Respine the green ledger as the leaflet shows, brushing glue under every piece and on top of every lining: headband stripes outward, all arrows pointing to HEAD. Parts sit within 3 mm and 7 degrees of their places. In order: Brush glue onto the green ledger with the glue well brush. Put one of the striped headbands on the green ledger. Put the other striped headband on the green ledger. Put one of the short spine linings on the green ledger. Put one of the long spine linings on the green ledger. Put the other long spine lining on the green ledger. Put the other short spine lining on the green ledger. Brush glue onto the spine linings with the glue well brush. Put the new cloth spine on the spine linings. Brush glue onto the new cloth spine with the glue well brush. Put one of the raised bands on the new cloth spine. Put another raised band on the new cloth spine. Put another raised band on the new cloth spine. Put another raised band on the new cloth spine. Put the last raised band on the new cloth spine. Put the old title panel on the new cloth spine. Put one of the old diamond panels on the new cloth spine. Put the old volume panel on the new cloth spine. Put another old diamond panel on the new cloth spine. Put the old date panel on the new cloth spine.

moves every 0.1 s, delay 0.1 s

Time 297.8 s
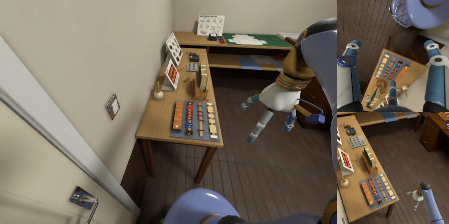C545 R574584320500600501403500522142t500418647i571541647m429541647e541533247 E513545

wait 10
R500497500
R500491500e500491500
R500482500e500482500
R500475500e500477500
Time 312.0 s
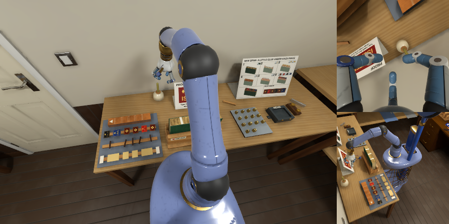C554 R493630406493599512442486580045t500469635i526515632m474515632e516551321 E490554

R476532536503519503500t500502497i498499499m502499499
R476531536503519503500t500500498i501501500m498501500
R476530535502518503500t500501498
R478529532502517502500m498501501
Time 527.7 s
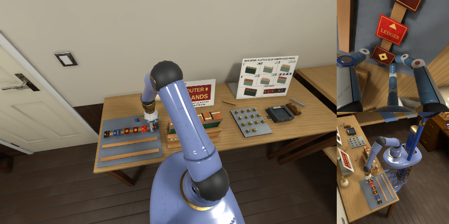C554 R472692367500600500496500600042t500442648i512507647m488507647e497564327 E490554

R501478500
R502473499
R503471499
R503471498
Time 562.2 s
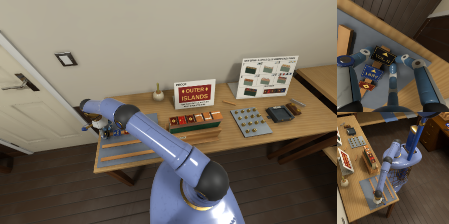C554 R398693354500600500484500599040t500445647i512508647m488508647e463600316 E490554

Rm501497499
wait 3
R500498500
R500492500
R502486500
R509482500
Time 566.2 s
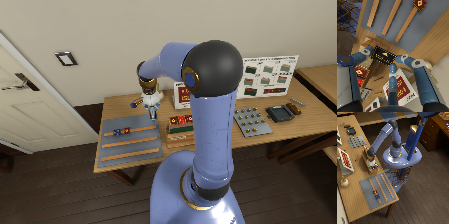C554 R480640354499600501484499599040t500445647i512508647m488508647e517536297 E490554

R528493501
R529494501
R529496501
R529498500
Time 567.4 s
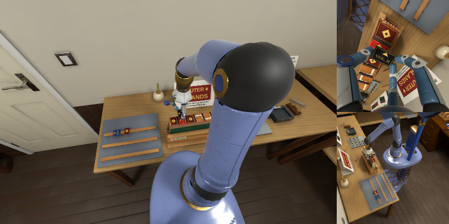C554 R516637355499600500485500599040t500445647i512508647m488508647e527532287 E490554

R529500500
R529500500
R529499500
R530500501
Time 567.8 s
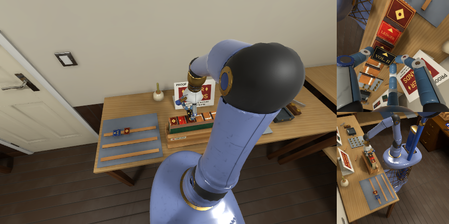C554 R528637355499600500485500599040t500445647i512508647m488507647e530532286 E490554

R528501501
R521507500
R512512500
R505510500
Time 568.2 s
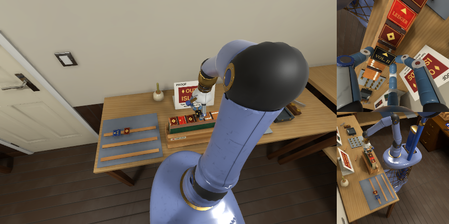C554 R538639355499600500485500599040t500445647i512508647m488507647e532532287 E490554

hold
hold
hold
R500503500
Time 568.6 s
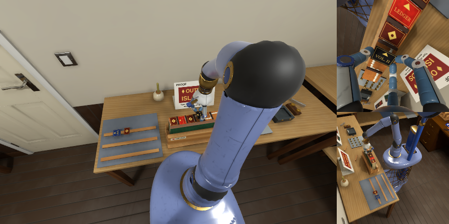C554 R539641355500600500485500599040t500445647i512508647m488507647e532532289 E490554

R500507499
R500508498
R500507498
hold
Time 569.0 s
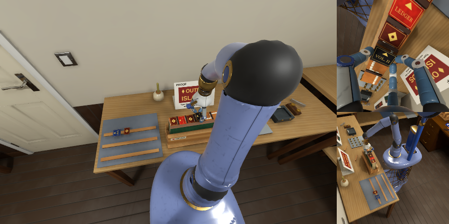C554 R539644354500600500485500599040t500445647i512508647m488507647e532533290 E490554

R500501500
Rm500498499
Rt500504500
Rt500496500i501501500m499501500
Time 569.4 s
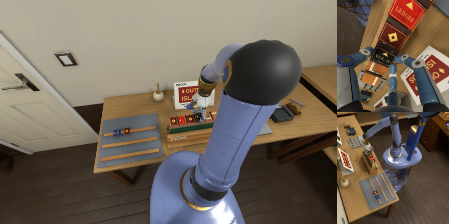C554 R539644354500600500485500599040t500445647i512508647m488507646e532533290 E490554

hold
Rt500496500m499501500
Rt500496500i501501500m499501500
Ri501500500m498501500
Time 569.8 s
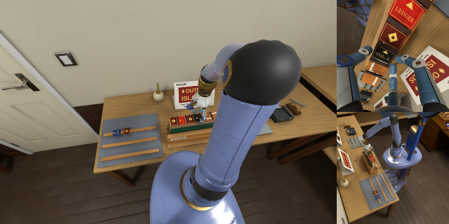C554 R539644354500600500485500599045t500440647i512509647m487508646e532533290 E490554

Ri502500500
Rt500498500m498500500
Rm498500500
Ri501500500
Ri501500500
Rm499501500
Ri501501500
Ri501501500
R500498500t500501500i502501500
R499490500
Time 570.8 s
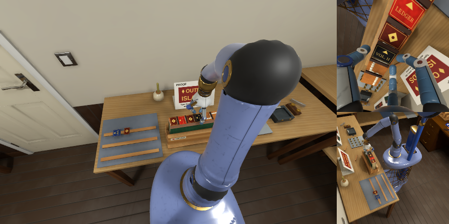C554 R539644354500600500485500599051t500437647i515509647m484510646e532533290 E490554

R496483500i501500500
R480484501t500501500
R463490503
R450496503
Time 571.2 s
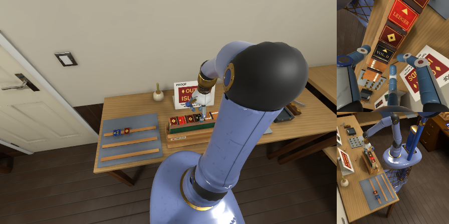C554 R534639354500600500485500599051t500438647i517509647m484510646e530532287 E490554

R446500503500500500500
R445501503
R446501503
R446502503500501501500
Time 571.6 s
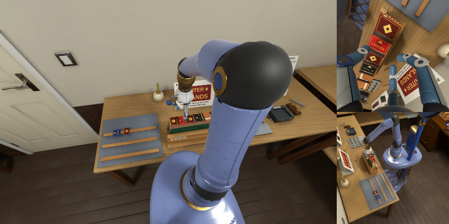C554 R514638356500600500485500599051t500438647i517509647m484510646e527532289 E490554

R445503503
R446506503
R447511503
R450519503501501500500
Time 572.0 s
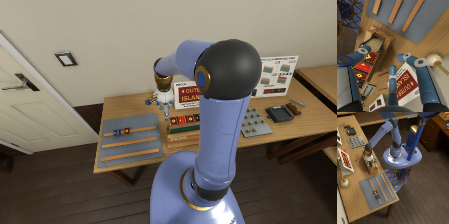C554 R492640357500600499486501599051t500438647i517509647m484510646e521535295 E490554

R452525502
R455530502e478517527
R457533502e477520527
R458534503e473523524
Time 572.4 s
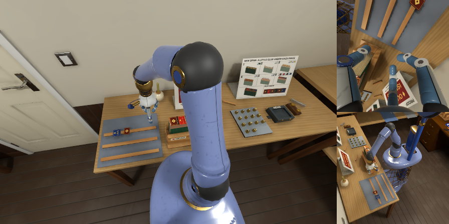C554 R471649358501600500487500599051t500438647i517509647m484510646e511541305 E490554

R457534502
R457534502
R458535503501501501500
R458535503
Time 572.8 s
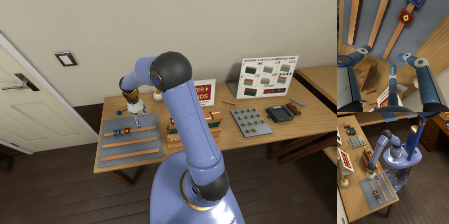C554 R453663359501600500487501599051t500438647i517509647m484510646e499551314 E490554

R459534503
R461533503
R465531503
R477527502
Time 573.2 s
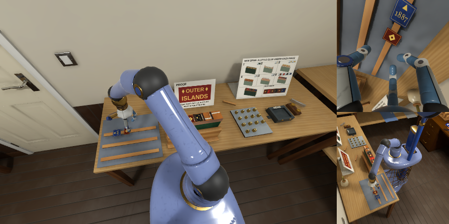C554 R436677360501600500488500599051t500438647i517509647m484510646e485565319 E490554

R490521501
R498512501
hold
hold
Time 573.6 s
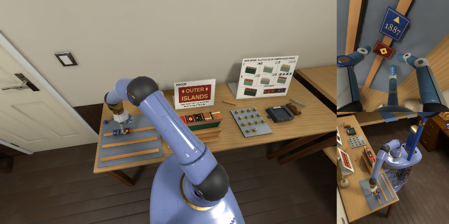C554 R429686360500600500488500599051t500438647i517509647m484510646e480573321 E490554

hold
Ri495497500m505497500
hold
Ri496498500
hold
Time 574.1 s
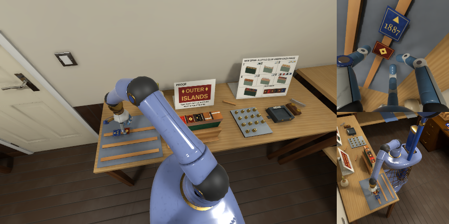C554 R429686360500600500488500599046t500438647i514508647m487508647e480573321 E490554

hold
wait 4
R501507500t500499500
R501514500500501500500
R501516500
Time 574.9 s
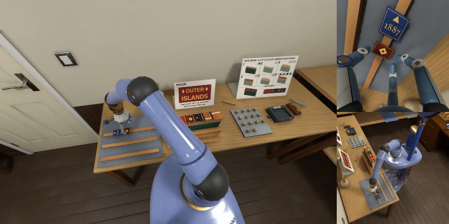C554 R430687361500600500488500599044t500438647i512507647m489507646e480574322 E490554

R500513499t500499500
R500508499
hold
hold
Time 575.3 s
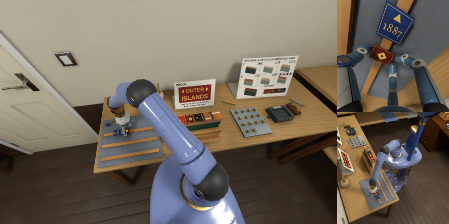C554 R430693360500600500489500599044t500437647i512507647m489507646e478577323 E490554

hold
Rt500505500
hold
Rt500505500
Rt500504500
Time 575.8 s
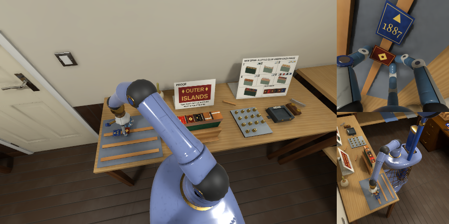C554 R430693360500600500489500599042t500441647i512507647m489507646e478577323 E490554

Rt500504500
Rt500505500
Rt500505500
Rt500505500i499498499m499499500
Rt500505500i499497499m499498500
Rm500497500
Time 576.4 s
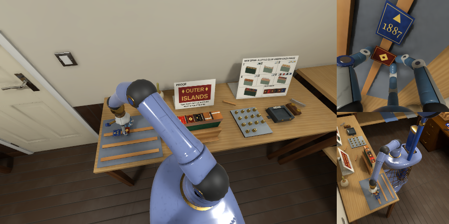C554 R430693360500600500489500599040t500445647i512508647m488508647e478577323 E490554

hold
hold
hold
R500498500
R500493500
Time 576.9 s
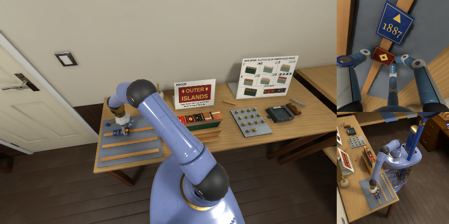C554 R430693360500600500489500599040t500445647i512508647m488508647e478577323 E490554

R502486500
R507481500
R514479500
R518478500
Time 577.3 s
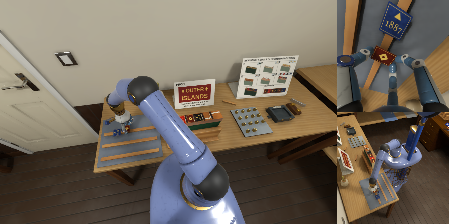C554 R432687360500600501489499599040t500445647i512508647m488508647e480573322 E490554

R521479499
R521480499
R521480500
R522480500499499500500
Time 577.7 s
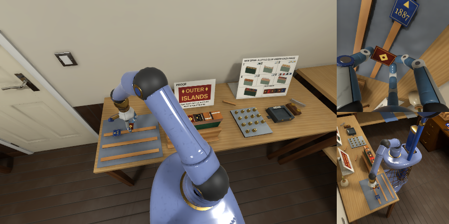C554 R440678360499600501489499599040t500445647i512508647m488507647e486564320 E490554

R522480499
R522480500
R521480500
R521481500
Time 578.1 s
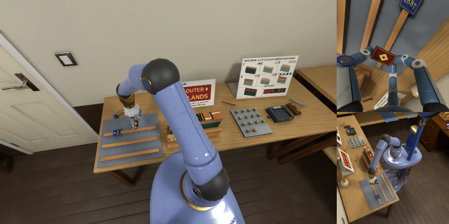C554 R450669360499600500488500599040t500445647i512508647m488507647e496555316 E490554

R521481499
R521480499
R521480500
R522480499
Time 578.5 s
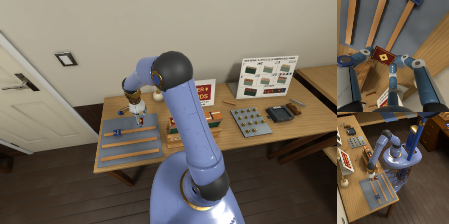C554 R459661360499600500488500599040t500445647i512508647m488507647e503548312 E490554

R522481499
R521481500
R521481500
R521480500
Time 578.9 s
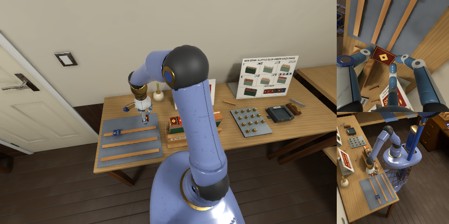C554 R467654359499600500488500599040t500445647i512508647m488507647e508544309 E490554

R522480499
R522480499
R522481500
R523483500
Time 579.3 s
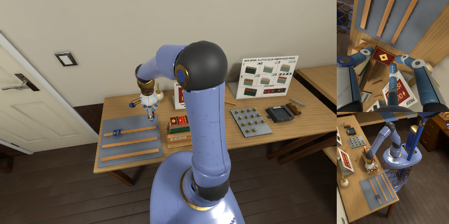C554 R476646359499600500488500599040t500445647i512508647m488507647e514539303 E490554

R524485500
R526487499
R527489499
R527491499500499500500
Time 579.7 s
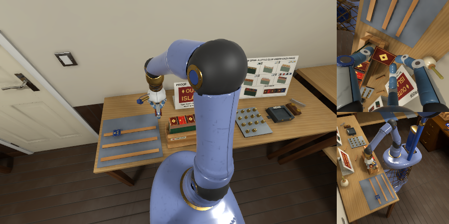C554 R486640359499600500488500599040t500445647i512508647m488507647e519536298 E490554

R528494499
R529496500
R529498500
R528499500
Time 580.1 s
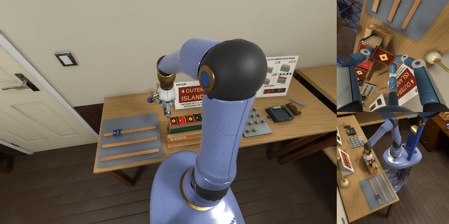C554 R498637358499600500487499599040t500445647i512508647m488507647e523534293 E490554

R528500499
R529499499
R529499499
R529500499
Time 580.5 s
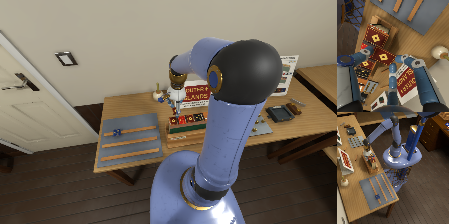C554 R510637358499600500487500599040t500445647i512508647m488507647e526533290 E490554

R529500500
R529500499
R529500499500499499500
R529500499
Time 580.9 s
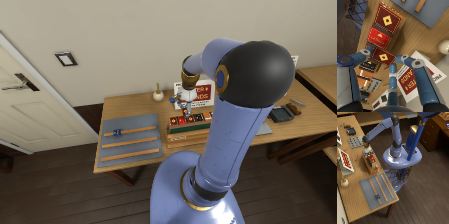C554 R522637357499600500487500599040t500445647i512508647m488507647e529532289 E490554

R529499499
R529499499
R529500499
R529500500
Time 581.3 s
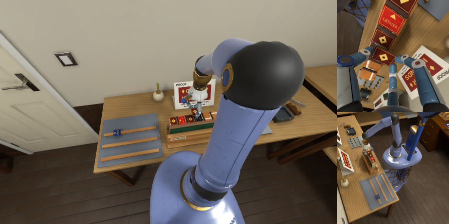C554 R534637357500600500486500599040t500445647i512508647m488507647e531532288 E490554

R529500500
R529500499
R527502499
R520507499
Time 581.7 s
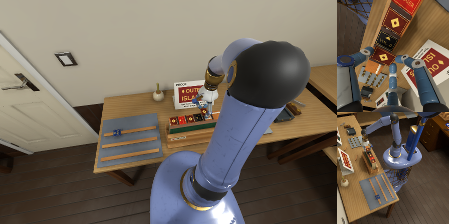C554 R546637357500600500486500599040t500445647i512508647m488507647e533532288 E490554

R512512500
R505509500
hold
R500500500
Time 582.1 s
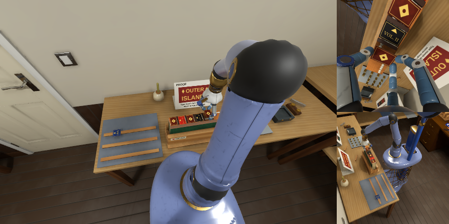C554 R551641357500600500486500599040t500445647i512508647m488507647e535533291 E490554

R500500500
R500500500
hold
hold
R499500499
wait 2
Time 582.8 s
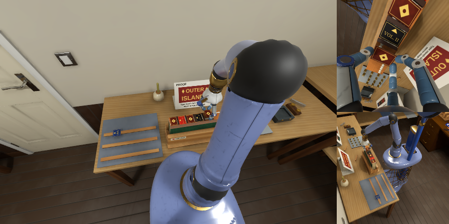C554 R551641357500600500486500599040t500445647i512508647m488507647e535533291 E490554

hold
R500503500
R500506499500499500500
R501508499
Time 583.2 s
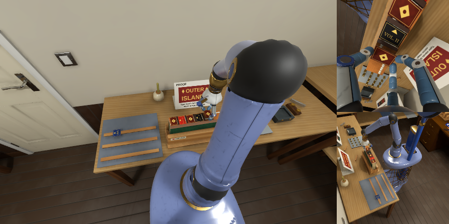C554 R551642356500600500486500599040t500445647i512508647m488507647e535533291 E490554

R501507499500499500500
R500504500
hold
hold
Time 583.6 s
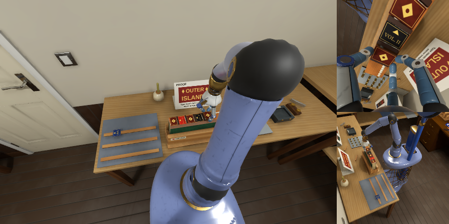C554 R551644356500600500485500599040t500445647i512508647m488507647e535534293 E490554

Rt500504500m500499500
Rt500496500i501501500m499501500
hold
Rt500496500
Rt500496500i501501500m499500500
Ri501501500
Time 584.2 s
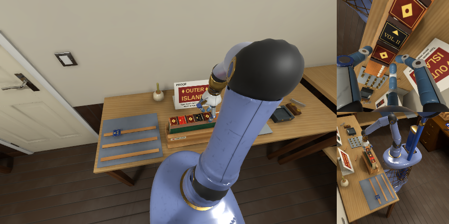C554 R551644356500600500485500599043t500441647i512508647m488508647e535534293 E490554

Rt500497500m499501500
Rt500498500i502501500m499501500
Rt500498500m498501500
Ri502500500
Ri502500500
Rm499500500
Rm499500500
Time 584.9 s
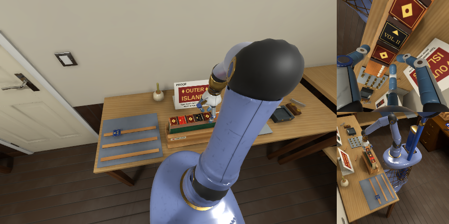C554 R551644356500600500485500599051t500436647i516510647m485509647e535534293 E490554

Ri501500500
R500499500t500502500m498501500
R499491500m499501500
R495482500
R479483499
R462490500
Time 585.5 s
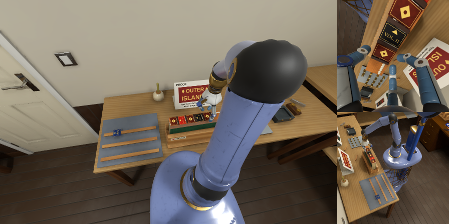C554 R550640356500600500485500599051t500438647i516510647m484510647e534533290 E490554

R450496500
R446499500
R445501500
R445501500
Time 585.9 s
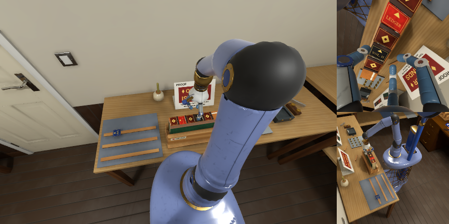C554 R531638356501600500485500599051t500438647i516510647m484510647e531532287 E490554

R445501500
R445501500500499501500
R444501500
R444502500
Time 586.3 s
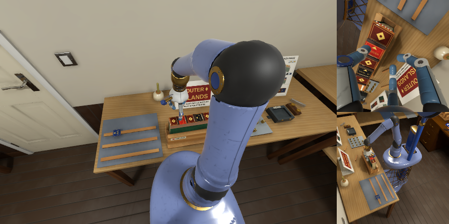C554 R508638356501600500484500599051t500438647i516510647m484510647e526533290 E490554

R445506500
R446510500
R448516501
R450521500
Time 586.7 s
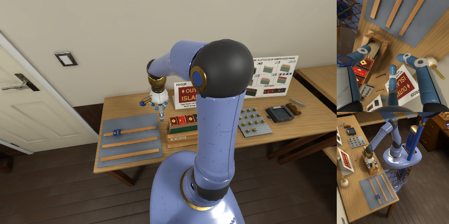C554 R485641356501600500484500599051t500438647i516510647m484510647e519536296 E490554

R452526500
R453528500
R453529500
R453529501
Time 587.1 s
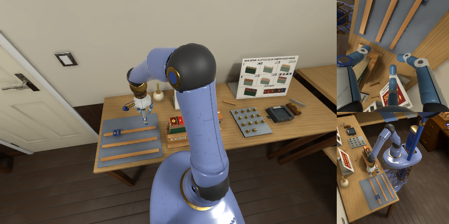C554 R465651357500600500484500599051t500438647i516510647m484510647e508542306 E490554

R453529501
R454530501e470528518
R454530501
R454529501500499501500
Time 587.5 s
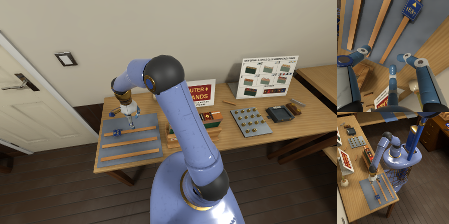C554 R445663357501600500484500599051t500438647i516510647m484510647e495553314 E490554

R453529500
R454530500
R456529501
R461527502
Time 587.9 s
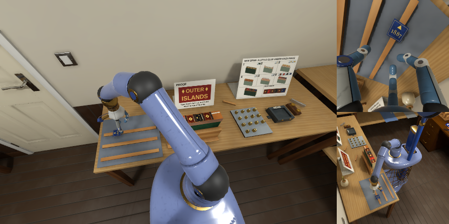C554 R425675356501600499484501599051t500438647i516510647m484510647e481568318 E490554

R474524501
R488520501
R497512502
hold
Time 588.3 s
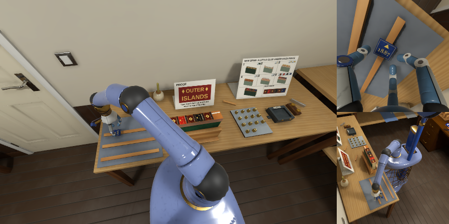C554 R414685357500600499483501599051t500438647i516510647m484510647e472582319 E490554

R501500501501500500500
hold
hold
Ri495497500m504497500
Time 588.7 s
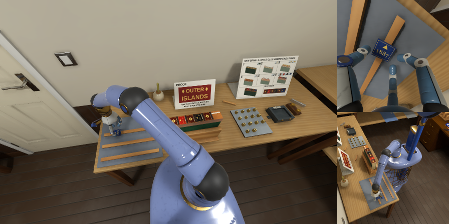C554 R413686357500600500483500599051t500438647i516510647m484510647e472582319 E490554

hold
hold
hold
hold
hold
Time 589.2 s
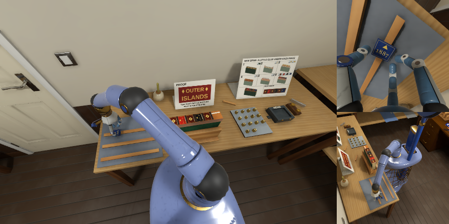C554 R413686357500600500483500599044t500438647i512507647m488507647e472582319 E490554

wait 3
R500507500t500499500
R501514500
R501516500
R501513499t500499500
